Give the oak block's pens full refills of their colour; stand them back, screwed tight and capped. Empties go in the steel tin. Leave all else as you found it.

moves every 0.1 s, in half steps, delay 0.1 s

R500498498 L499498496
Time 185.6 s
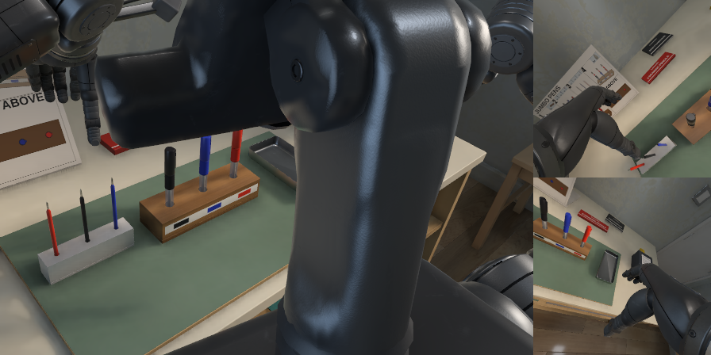C536 R557593407500600500450500587096t515488623i521606624m504606625r487607622l472604602e631585359 L448590397500600500550500413096t515512623i521394624m504394625r487393622l472396602e411568319

B500497502
B499490509
R501498498 B498481518
B498471526
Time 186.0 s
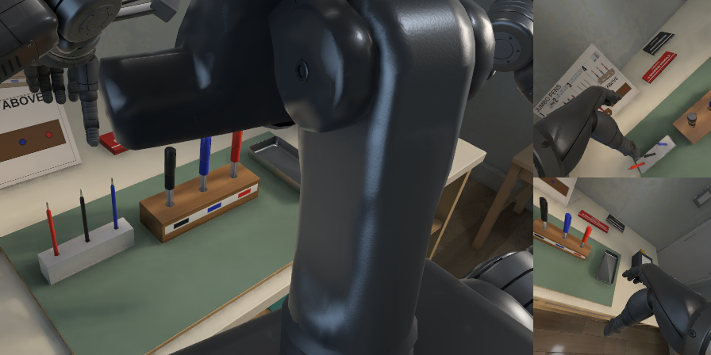C536 R557592408500600500449500586096t515488623i521606624m504606625r487607622l472604602e632585361 L448591396500600500551500414096t515512623i521394624m504394625r487393622l472396602e412568319

B498463533
B498455540
L502498501 B497449545
B497444550
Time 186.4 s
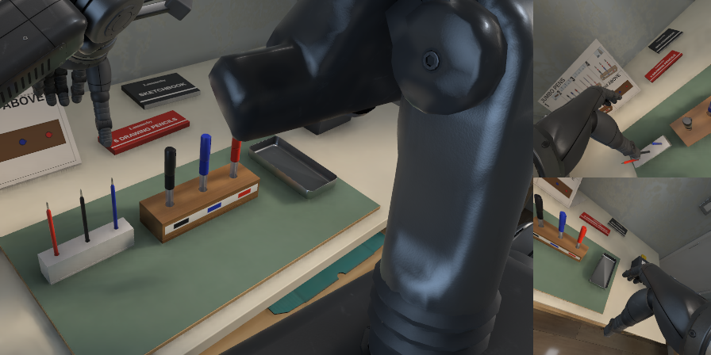C536 R558592419500600500440500580096t515488623i521606624m504606625r487607622l472604602e636585378 L451590396500600500560500420096t515512623i521394624m504394625r487393622l472396602e422568315

B498441553
B498440554
B497439555
B497442553
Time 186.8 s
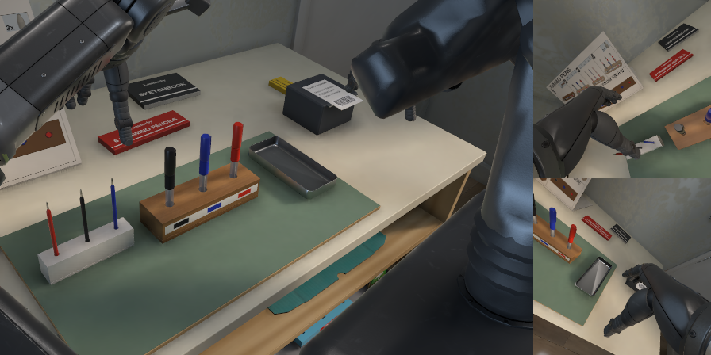C536 R557593436500600500428500569096t515488623i521606624m504606625r487607622l472604602e641585408 L455590396500600500572500431096t515512623i521394624m504394625r487393622l472396602e439568311

B498445549
B498449545
B497456539
B497463533
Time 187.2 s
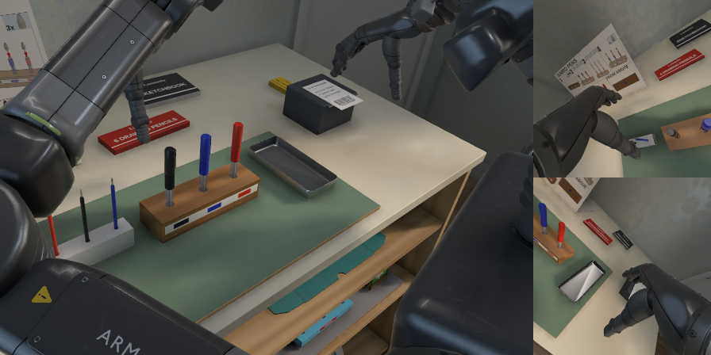C536 R554593451500600500418500558096t515488623i521606624m504606625r487607622l472604602e641585436 L458590396500600500581500442096t515512623i521394624m504394625r487393622l472396602e455568310

B498472525
B499482517
B500492508
hold
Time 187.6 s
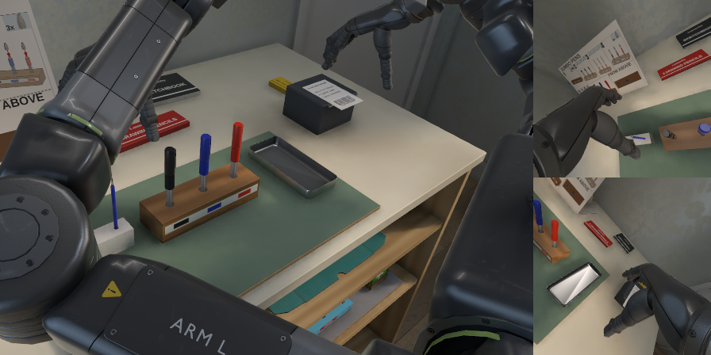C536 R551593458500600500415500552096t515488623i521606624m504606625r487607622l472604602e638584451 L460590397500600500585500448096t515512623i521394624m504394625r487393622l472396602e464569309

hold
hold
hold
hold
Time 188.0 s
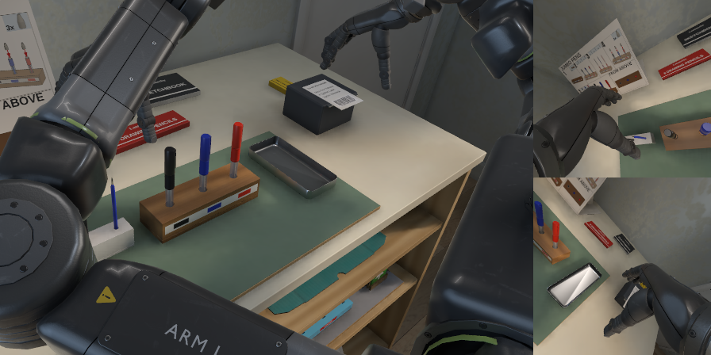C536 R551592457500600500415500552096t515488623i521606624m504606625r487607622l472604602e638585451 L460590396500600500585500448096t515512623i521394624m504394625r487393622l472396602e464568310

hold
R499496496
hold
hold
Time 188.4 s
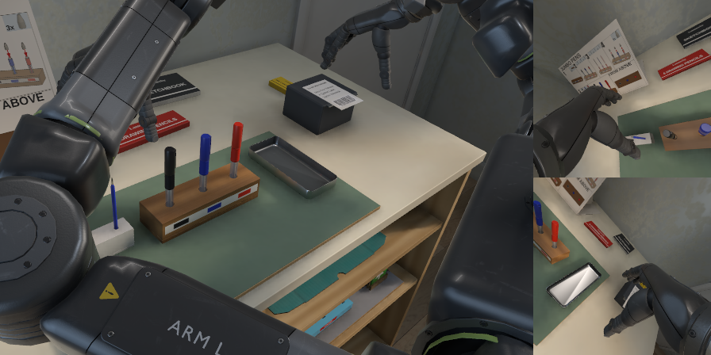C536 R551592457500600500415500552096t515488623i521606624m504606625r487607622l472604602e638585451 L460590396500600500585500448096t515512623i521394624m504394625r487393622l472396602e464568310

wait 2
Lr500504501
Li501500500m501500500r500524499l501512505
Li502500500m502500500r501558481l504543504
Li502500500r502560455l507563481
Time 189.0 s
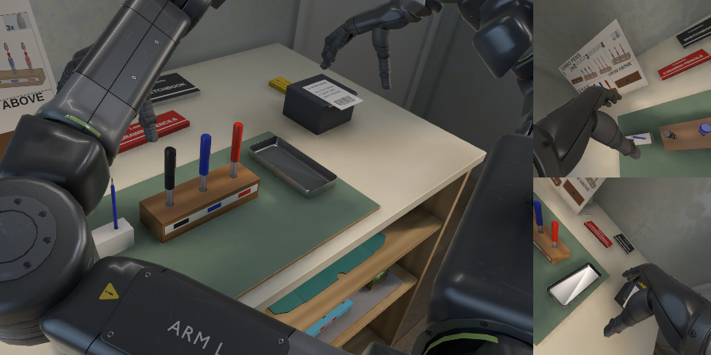C536 R551593457500600500415500552096t515488623i521606624m504606625r487607622l472604602e638585451 L460590396500600500585500448096t515512623i521394624m504394625r488401623l472398604e464568310

Lr503539450l506550456
Ll503523457
Li501500500r501501488l500502475
Lr500500496l500500494
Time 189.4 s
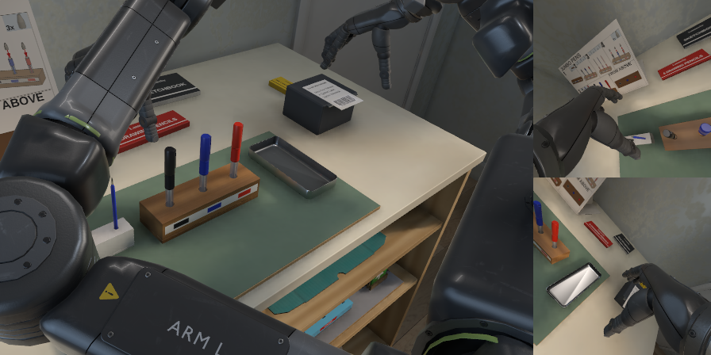C536 R551593457500600500415500552096t515488623i521606624m504606625r487607622l472604602e638585451 L460590396500600500585500448096t515512623i523394624m506394625r490461572l479462569e464568310

Lr500499496l500499496
Rr500497501
Ri501500500m501500500r500476499l501488505 Lr500500498l501500498
Ri502500500m502500500r501442481l504457504 Lr500500499l501500500
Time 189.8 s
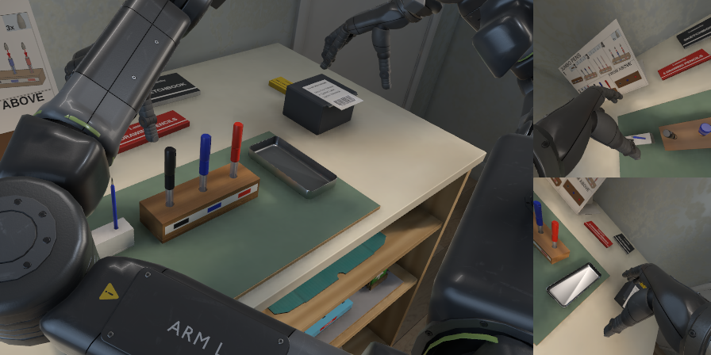C536 R551593457500600500415500552096t515488623i521606624m504606625r487606622l472604602e638585451 L460590396500600500585500448096t515512623i524395624m506394625r490460567l478461560e464568310

Rr502440455l507437481
Ri502500500r503461449l506450456
Rr502488467l503478458
Rr501499489l500499477
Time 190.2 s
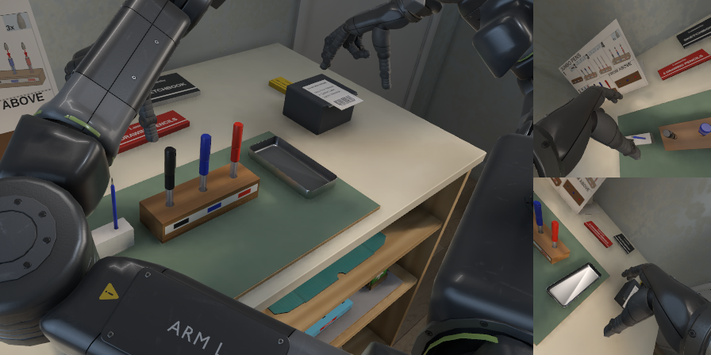C536 R551592457500600500415500552096t515488623i523605624m506606625r489541582l478541586e638585451 L460590396500600500585500448096t515512623i524395624m506394625r490460566l479461560e464568310

Rr500500498l500500494
Rt500503501i500493501m500496500r500501495l500500495 L503498497500500502500t500496501i500507501m500504500
Rt500509501i500488501m500491500 L510498498504500509500t500491501i500513501m500509500
Rt500511501i500486500m500488500r500501497 L518498498510500516500t500489501i500514501m500512500
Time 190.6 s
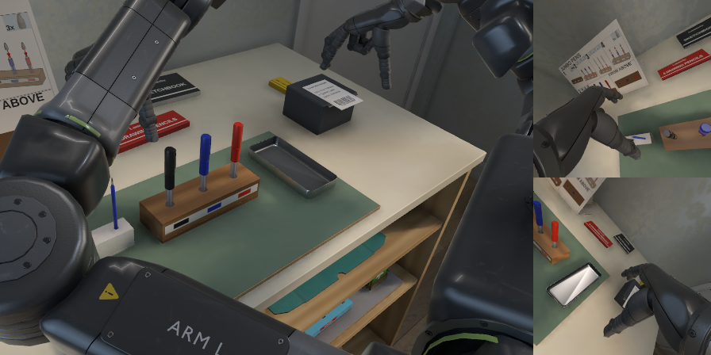C536 R551593457500600500415500552096t515488623i524604625m506606625r490539569l478538562e638585451 L460590396500600500585500448096t515511623i524396625m506395625r490460566l479461560e464568310

Rt500512500i500488500m500488500 L526500496516500523500t500487500i500512500m500512500
Rt500511500i500488500m500488500 L533500494521498528500t500488500i500511500m500512500
Rt500512500i500487500m500488500 L538500495528498528500t500487500i500511500m500512500
Rt500514500i500488500m501488500 L539502492533498525500t500486500i500511500m500512500
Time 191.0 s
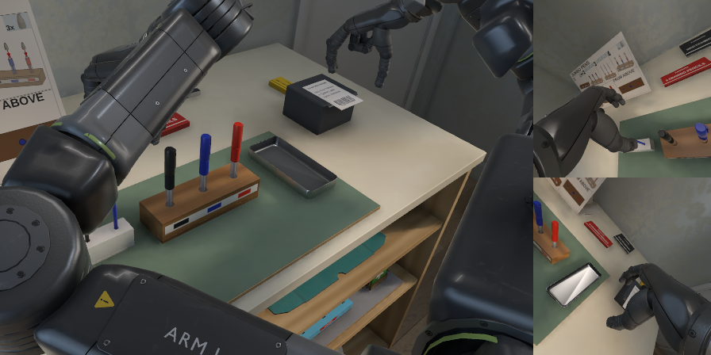C536 R551592457500600500415500552067t515504624i524584625m506589625r490540566l478539559e638585451 L465590397482598512584522450066t515495624i524415626m506411625r490460566l479461560e463570307

Rt500512500i500488500m501488500 L537502493536498520500t500488500i500512500m500512500
Rt500511500i500488500m500488500 L535504491537496517500t500490500i500512500m500512500
Rt500510500i500495500m500488500 L534504489538496513500t500491500i500506500m500512500e496522493
Rt500509500i500495500m500495500 L534506487541496508500t500492500i500505500m500505500e497526495
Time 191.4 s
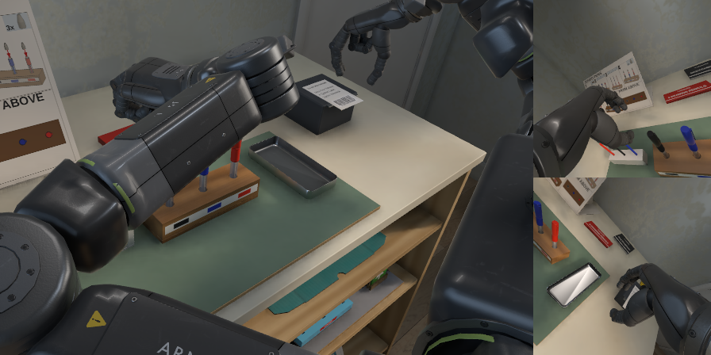C536 R551592457500600500415500552041t515517624i524571625m507575625r490540566l478539559e638585451 L471591397469589533580543458040t515482624i524428626m506425625r490460566l479461560e462574305

Rt500503500m500495500 L532508488542496504500t500497500m500505500
Rt500503500m500497500 L530512488542494502500t500497500
Rm500498500 L526510487541494498500t500497499i500503499m500503499l500500499
Rt500509498i499496499m500496498r500500498l501500499 L528512487540494496500t499500500i500500499m501501500l499500500
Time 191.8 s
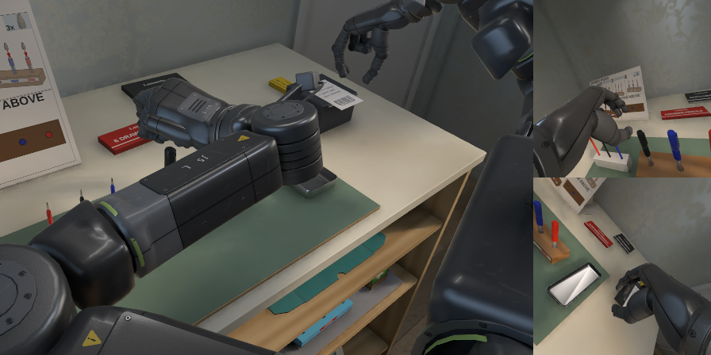C536 R551593457500600500415500552027t515524624i524566625m506567625r490540566l478539559e638585451 L477592396464575556579556476027t515475624i524433626m506433625r490460566l479461560e461581304

Rt500503500i499500500m500499500r499500500l501500500 L527512485541494492500t500499500i500499500l499500500e506544507
Rt500505499i500498499m500497499r500500499 L527514483541492490500i500499500l500500501e506544509
Rt500498501i501502501m500501501r500500501l500500501 L523516484540492488500l501500500e509548510
Ri501501500 L522520482538492486500
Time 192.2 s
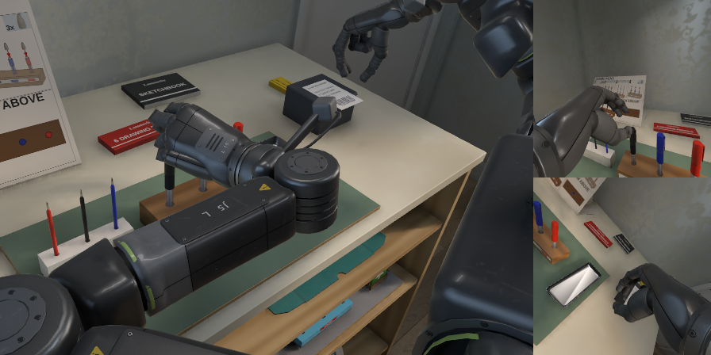C536 R551592457500600500415500552020t515530624i523564625m506565625r490540566l479539559e638585451 L483594394464558573583556496025t515474624i524433625m507433625r490460566l478461560e462590305

L520522483537490484500
L518524481536490481500
L514528482534488479500e526582506
L510532483533488477500e537602501
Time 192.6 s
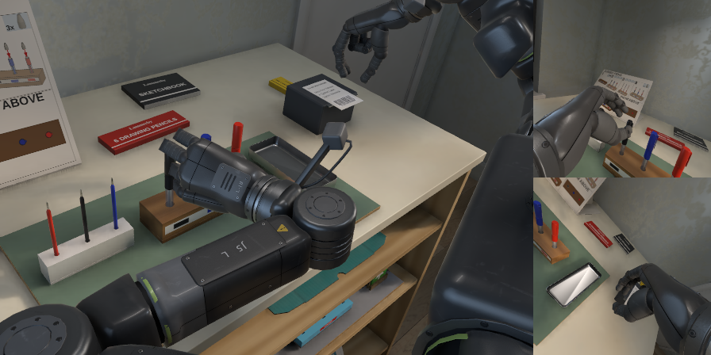C536 R551593457500600500415500552022t515528624i524565625m506566625r490540566l479539560e638585451 L487598391465540584588545516025t515473624i524433625m507433625r490460566l479461560e465602307

L503538489531486476500e547612497
L494544493529482474500e556610494
L487546499524480473500e564602490
L484550502523480476500e567594489
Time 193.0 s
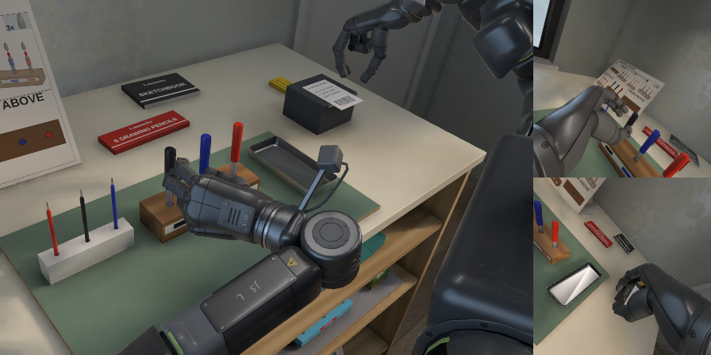C536 R551592457500600500415500552022t515528624i524565625m506566625r490540566l479539560e638585451 L487607389460527588591521535025t515473624i524433625m507433625r490460566l479461560e477629306

L480546503520482481500e562578491
L483540504516484483500e554560493
L486530503512488489500e543542498
L490520500508492492500e531528499
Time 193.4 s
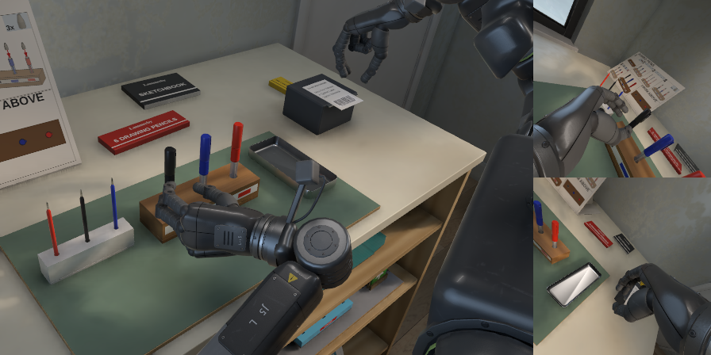C536 R551593457500600500415500552022t515528624i524565625m506566625r490540566l479539560e638585451 L483615390454522586589505546025t515473624i524433625m507433625r490460566l479461560e486640305

hold
L498500499502498500500
hold
hold
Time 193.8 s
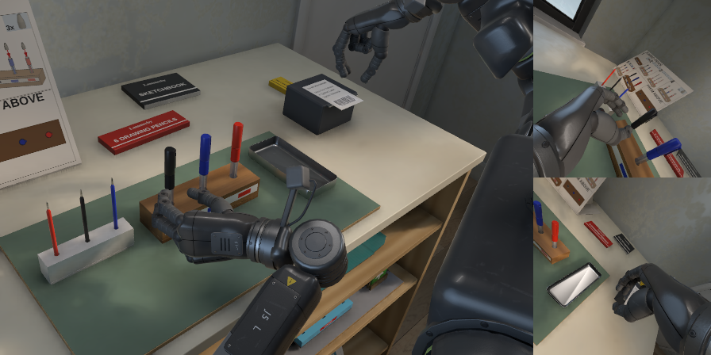C536 R551592457500600500415500552022t515528624i524565625m506566625r490540566l479539560e638585451 L482618390451521585587500550025t515473624i524433625m507433625r490460566l479461560e490643304

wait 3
R499496496 L501496496
hold
R501496496
R501496496
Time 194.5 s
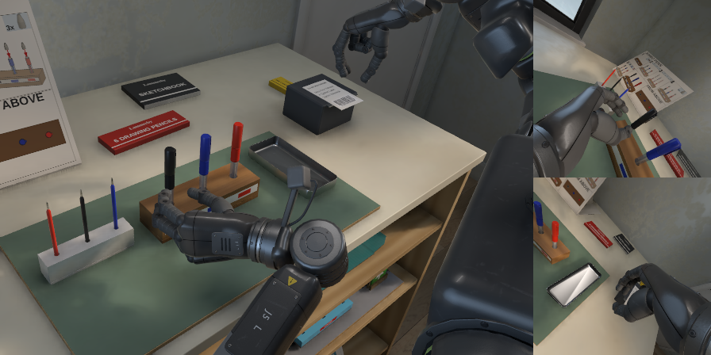C536 R551592457500600500415500552022t515528624i524565625m506566625r490540566l479539560e638584451 L482617390451520585587500550025t515473624i524433625m507433625r490460566l479461560e490643304

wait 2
R500498498
R500500498498500500500
R498500499497502503500
R496502499495502503500
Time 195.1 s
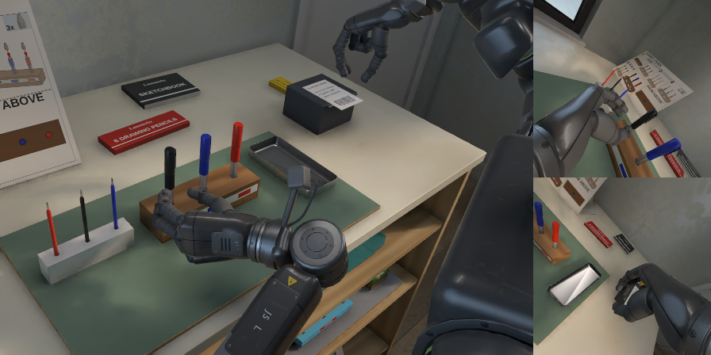C536 R551592457500600499415500552022t515528624i524565625m506566625r490540566l479539560e638585451 L482617390451520585587500550025t515473624i524433625m507433625r490460566l479461560e490643304

R491504498491502504500
R489508499489504507500e490524502
R487510497487504507500e489536505
R483510496486504510500e483536504
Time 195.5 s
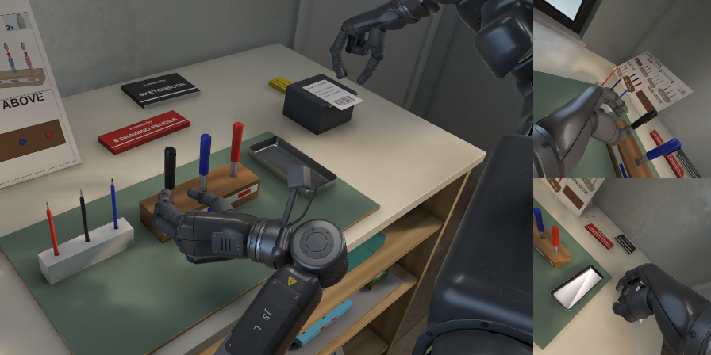C536 R549594457497600493416501554022t515528624i524565625m506566625r490540566l479539560e638587451 L482617390451520585587500550025t515473624i524433625m507433625r490460566l479461560e490643304

R476510494482504509500e481536507
R469510491480502511500e475536506
R464512488480500511500e469538508
R457508484478500512500e465536509
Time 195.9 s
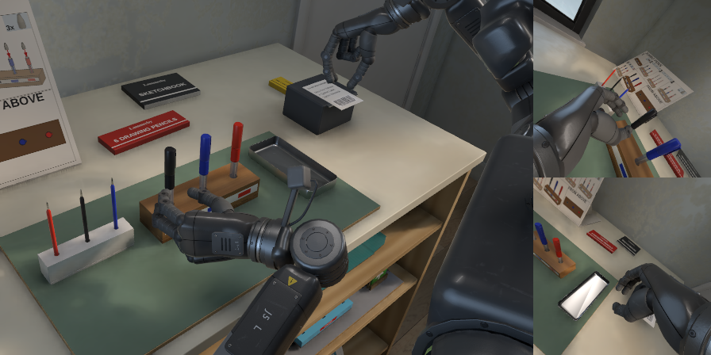C536 R544596456490598481417502556022t515528624i524565625m506566625r490540566l479539560e634594453 L482618390451521585587500550025t515473624i524433625m507433625r490460566l479461560e490643304

R449508478478498510500e453536512
R441504471478496510500e445532512
R436500467478494510500e439528513
R430496460479492507500e434520515
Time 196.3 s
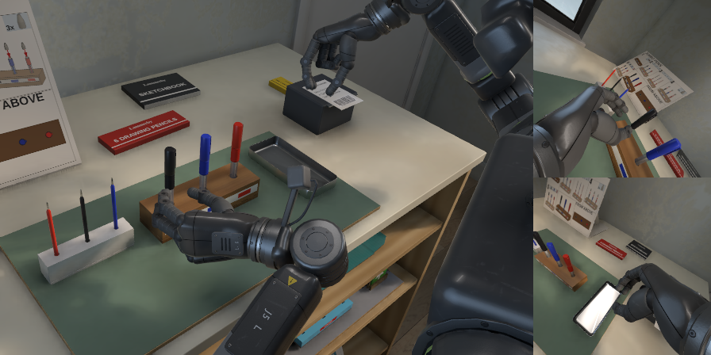C536 R533598451483592464416505553022t515528624i524565625m506566625r490540566l479539560e622602456 L482617390451520585587500550025t515473624i524433625m507433625r490460566l479461560e490643304

R426492451481490507500e427512514
R422486443483488504500e423502513
R422482435486488503500e420492512
R420476429490488500500e416482511
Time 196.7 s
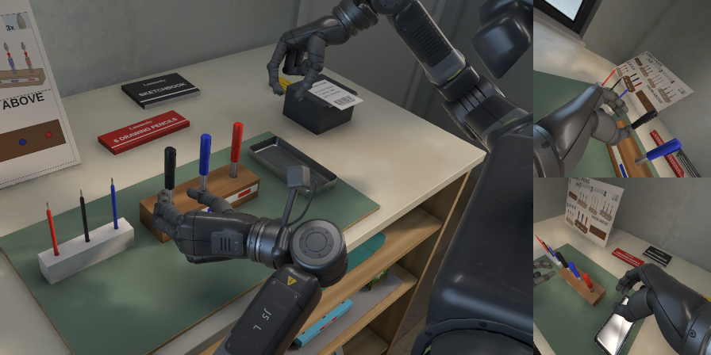C536 R519597442483586452412509547022t515528624i524565625m506566625r490540566l479539560e610603458 L482617390451521585587500550025t515473624i524433625m507433625r490460566l479461560e490643304

R423474424494486500500e413470507
R426472420497486497500e415460505
R432470418501486496500e418450500
R436470417505488495500e420440495
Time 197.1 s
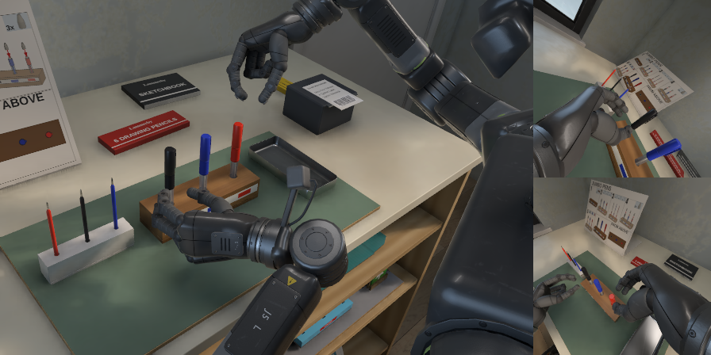C536 R502592425490584446408513536022t515528624i524565625m506566625r490540566l479539560e587595459 L482618390451521585587500550025t515473624i524433625m507433625r490460566l479461560e490643304

R442472418509490494500e426430492
R449476422513492493500e431424486
R456476431517496494500e438422483
R460478438519498493500e445416477
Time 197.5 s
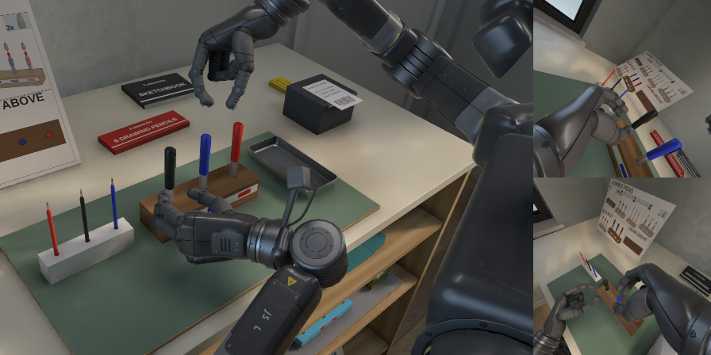C536 R492588411498587450406515531022t515528624i524565625m506566625r490540566l479539560e576584458 L482618390451521585587500550025t515473624i524433625m507433625r490460566l479461560e490643304

R465482445523500494500e454410472
R470482454523502494500e461412469
R474484463524506496500e469418467
R477484473524508496500e474418463 Le500500498
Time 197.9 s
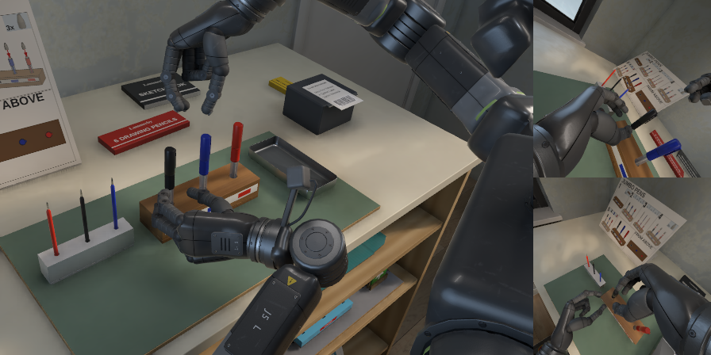C536 R484584400503593464407515533022t515528624i524565625m506566625r490540566l479539560e566566452 L482617390451520585587500550025t515473624i524433625m507433625r490460566l479461560e490643304

R481484482526510498500e482420461
R483484490525510500500e486430462
R484482496523510500500e493434463
R487482499521510501500e495442464
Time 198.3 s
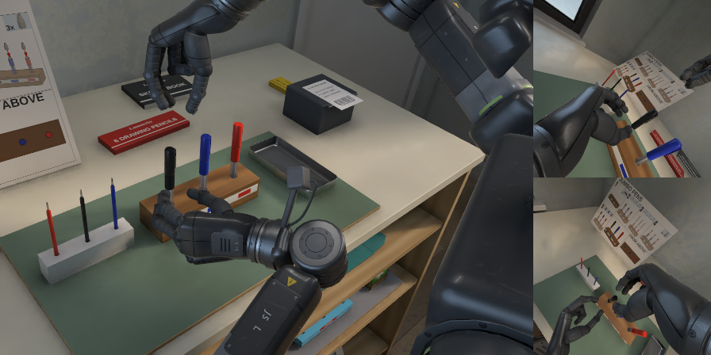C536 R480582397503598480409511541022t515528624i524565625m506566625r490540566l479539560e562550444 L482618390451520585587500550025t515473624i524433625m507433625r490460566l479461560e490643304

R490482502519510501500e498448466
R493484506517510502500e501456471
R495484505515508502500e502464475
R497486505511508501500e501472479
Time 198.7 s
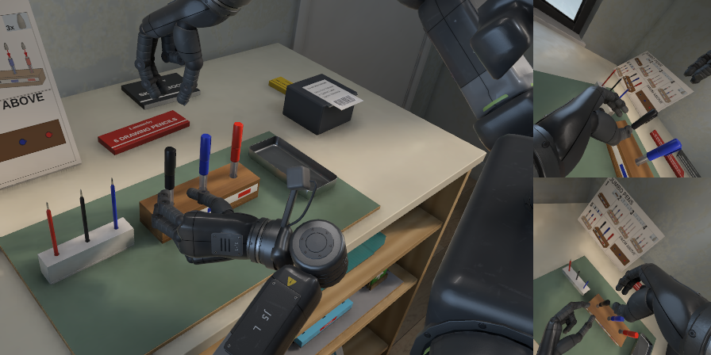C536 R477579398501600493412504548022t515528624i524565625m506566625r490540566l479539560e561539438 L482617390451520585587500550025t515473624i524433625m507433625r490460566l479461560e490643304

R499490504509506502500e500482485
R499492502e502488491
hold
hold
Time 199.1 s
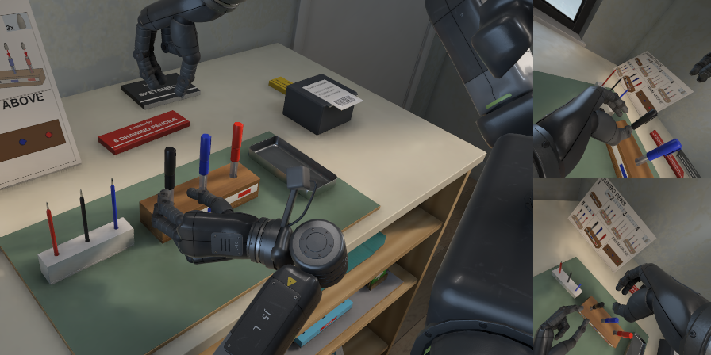C536 R476577400500600500414500552022t515528624i524565625m506566625r490540566l479539560e562534434 L482618390451520585587500550025t515473624i524433625m507433625r490460566l479461560e490643304

hold
hold
hold
R504498499
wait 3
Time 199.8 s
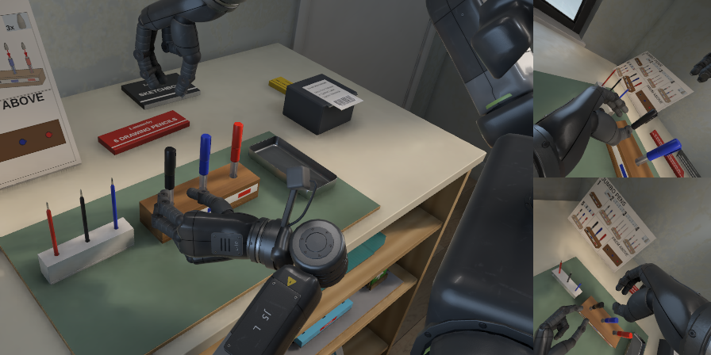C536 R477577400500600500414500552022t515528624i524565625m506566625r490540566l479539560e562535434 L482617390451520585587500550025t515473624i524433625m507433625r490460566l479461560e490643304

R501518498
R501540498
R502566500
R500576500
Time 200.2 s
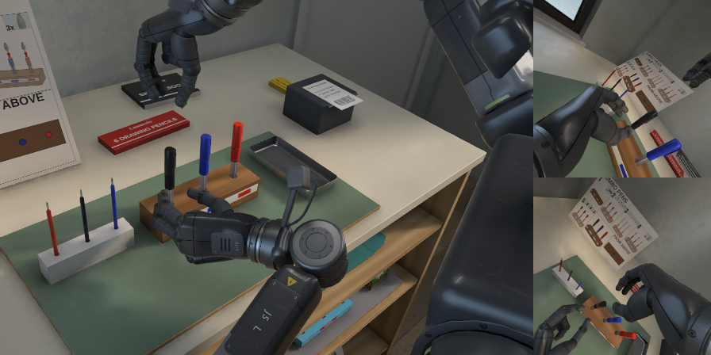C536 R477582400500600500414500552022t515528624i524565625m506566625r490540566l479539560e561536435 L482617390451520585587500550025t515473624i524433625m507433625r490460566l479461560e490643304

R501568498e488524509
R501550498e493512504
R501524498e498502500
Re498502500 L501498498
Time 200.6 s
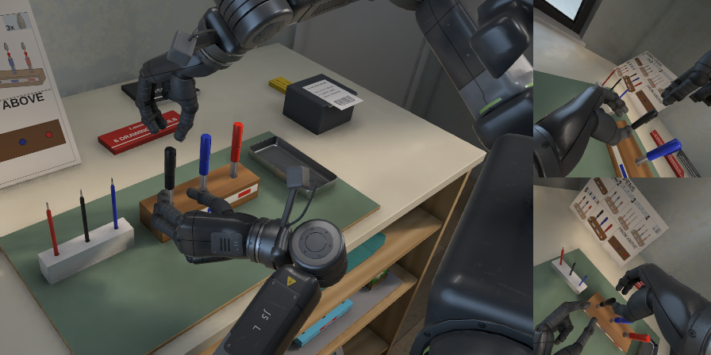C536 R476595400500600500414500552022t515528624i524565625m506566625r490540566l479539560e559541438 L482617390451520585587500550025t515473624i524433625m507433625r490460566l479461560e490643304

hold
hold
hold
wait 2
R502514501502502500500 L495502512t500499500i500499501m500501500e511510503
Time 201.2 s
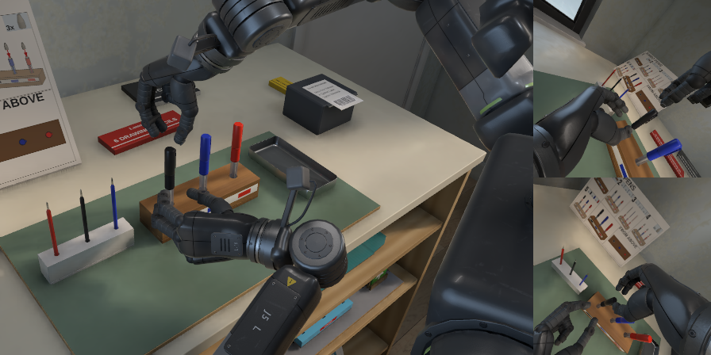C536 R476596400500600500414500552022t515528624i524565625m506566625r490540566l479539560e559541438 L482618390451520585587500550025t515473624i524433625m507433625r490460566l479461560e490643304

R501530506502504500500 L488506528500502500500t500493499i499502500m499504499r500500499l500500499e523516509
R501544506500504500500 L483510539500504498500t500499500i499500500m500501500r500499500l500499500
R501544506 L484508541t500494499i500503499m500503499r500500499l500500499
R500538502500502500500 L486506534500502500500t500502500i501500500m500499500r500500501l500500501
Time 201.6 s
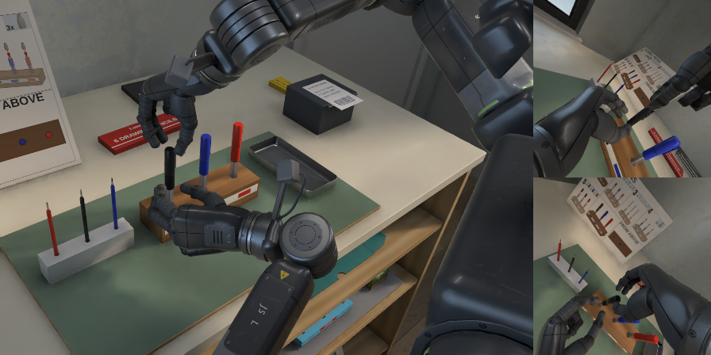C536 R477602401500600500415500553022t515528624i524565625m506566625r490540566l479539560e558543438 L479619396453521586587500548020t515470624i523434625m506436625r490460566l479461559e493645306

R502530500 L490504525
R501516498 L495502512
hold
L500498498
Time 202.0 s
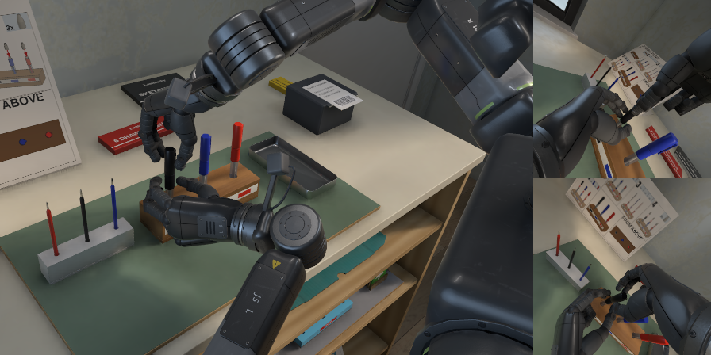C536 R477608402500600500416500554022t515528624i524565625m506566625r490540566l479539560e557546439 L477621401453521586588500548021t515471624i524434625m506435625r490460566l479461560e493644308

hold
hold
L501498498
hold
hold
R500496498 L503498497
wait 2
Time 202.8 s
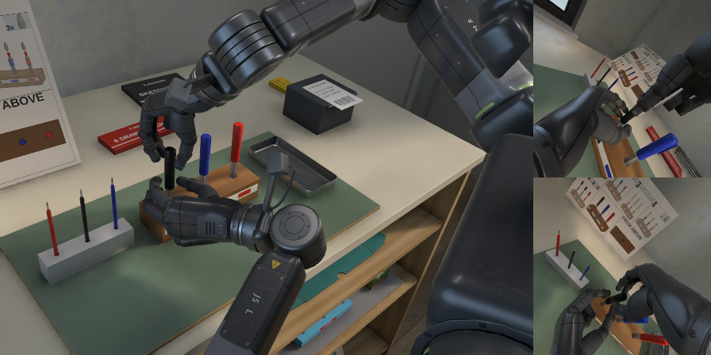C536 R476608402500600500416500554022t515528624i524565625m506566625r490540566l479539560e557546439 L477621401453521586588500548021t515471624i524434625m506435625r490460566l479461560e493645308

hold
Rt500505500i500496500m500495500 Lt500497500i500504500m500504500
hold
Rt500505500i500496500m500495500 Li500504500m500504500
Rt500505500i500496500m500495500 Lt500497500i500505500m500504500
